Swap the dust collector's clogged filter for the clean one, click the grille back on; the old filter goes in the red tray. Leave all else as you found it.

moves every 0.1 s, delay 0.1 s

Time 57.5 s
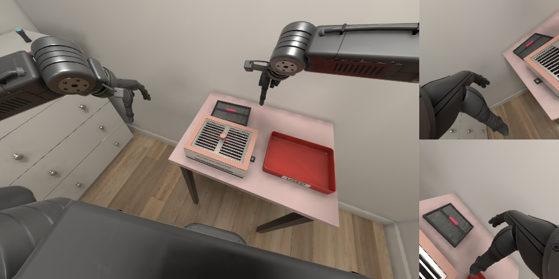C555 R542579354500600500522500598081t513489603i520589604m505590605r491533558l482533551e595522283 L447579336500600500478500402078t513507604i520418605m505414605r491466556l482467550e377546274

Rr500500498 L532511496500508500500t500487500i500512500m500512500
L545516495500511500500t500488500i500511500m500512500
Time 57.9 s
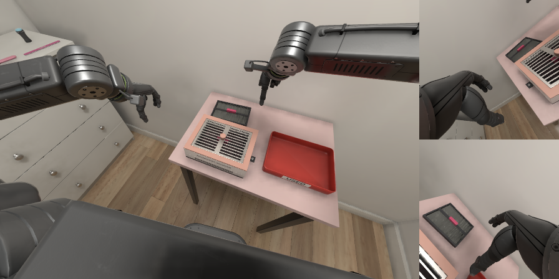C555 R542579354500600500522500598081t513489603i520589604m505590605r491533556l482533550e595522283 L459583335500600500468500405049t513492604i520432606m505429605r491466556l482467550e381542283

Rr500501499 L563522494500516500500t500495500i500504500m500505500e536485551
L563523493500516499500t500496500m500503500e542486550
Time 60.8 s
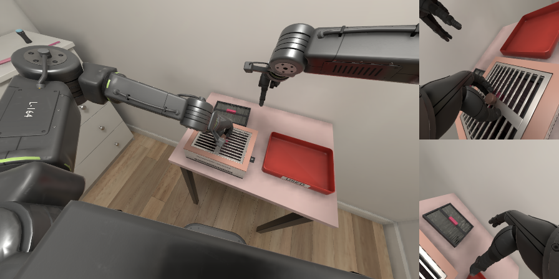C555 R542580354500600500522500598081t513489603i520589604m505590605r491534556l482533550e595522283 L510610331500600500430500429036t513485604i520437605m505437605r491466556l483467550e421544319

L500503501t500488500i500512500m500512500
L500503501t500493499i499503499m500503499
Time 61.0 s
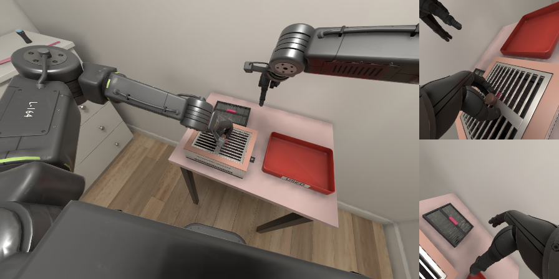C555 R542580354500600500522500598081t513489603i520589604m505590605r491534556l482533550e595522283 L510610331500600500430500429024t513479605i520442606m505442606r491466556l483467550e421544319

Lt502481493i498508497m499508496r500500498l500500498
Lt504468483i497515493m499515491
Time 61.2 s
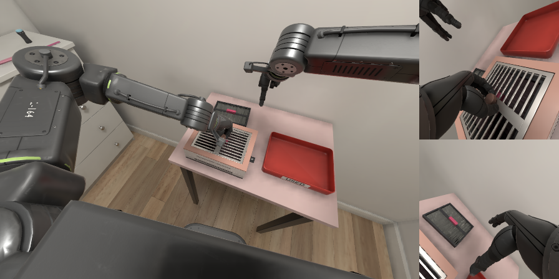C555 R542580354500600500522500598081t513489603i520589604m505590605r491534556l482533550e595522283 L510611331500600500430500429018t513475604i520445605m505445605r491466556l483467550e421545319

Lt506462477i498520491m499519490r500500497
Lt505465479l501500498
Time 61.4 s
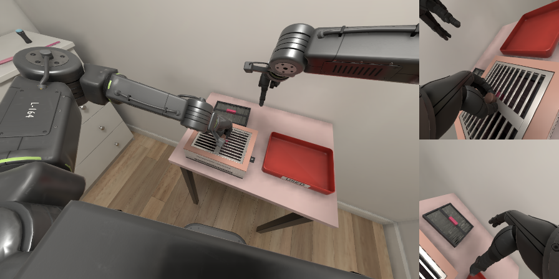C555 R542580354500600500522500598081t513489603i520589604m505590605r491534556l482533550e595522283 L510611331500600500430500429012t513471603i519446604m505447604r492466554l482467549e421545319

Lt505464477i497521491m500519490r500500498
L501495500t505464477i495521491m500516492r500500498l501500498
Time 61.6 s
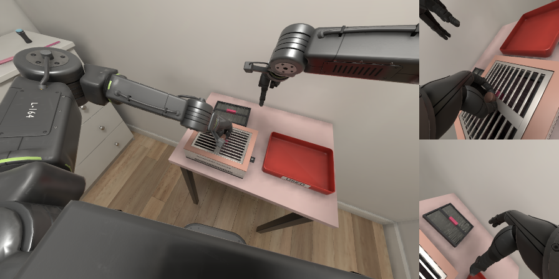C555 R542580354500600500522500598081t513489603i520589604m505590605r491534556l482533550e595522283 L510611331500600500430500429009t514470603i522448604m504450603r492466553l483467548e421545319

L502493500t504465479i494519493r500500498l500500498
L502490501t504469482i492513495m500515492r500500498l500500498
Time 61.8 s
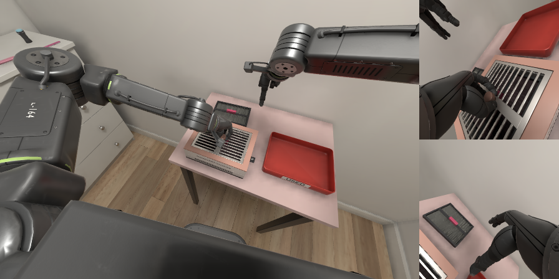C555 R542580354500600500522500598081t513489603i520589604m505590605r491534556l482533550e595522283 L510611331499600500430499428007t515469602i526450604m507450604r492467551l483467546e421545319

L503488499t502472486i492512496m498513494r500500498l500500498
L503488499t501478490i492508497m499510495r500500498
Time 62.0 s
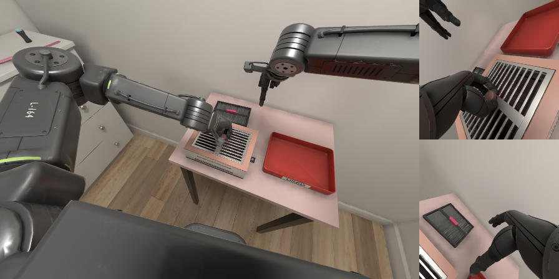C555 R542580354500600500522500598081t513489603i520589604m505590605r491534556l482533550e595522282 L510610331499600500430499429006t513469602i524450604m503450604r492467550l482467545e422544319

L501490501t503484493i495508497m503507496r500499498l500499498
Lt501487495i496508497m501506497
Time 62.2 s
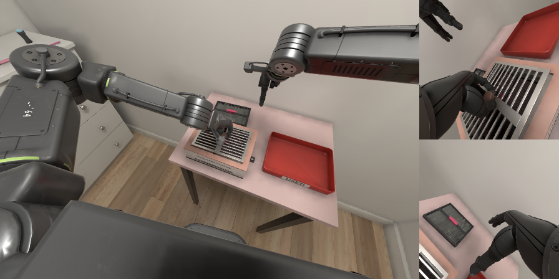C555 R542580354500600500522500598081t513489603i520589604m505590605r491534556l482533550e595522283 L510608331500600500430500429007t515468602i523447605m504450604r492467549l482467544e421543319

Lt499490496i496507498m501505498
Lt499489496i496508498r500499499l500499499
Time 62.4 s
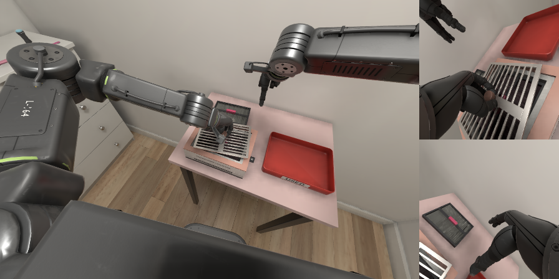C555 R542580354500600500522500598081t513489603i520589604m505590605r491534556l482533550e595522283 L510608331500600500430500429008t515468603i522447605m503450604r492466548l482466543e421543319

Lt499485494i496509498m501506498
Lt499483493i496511497m501507497
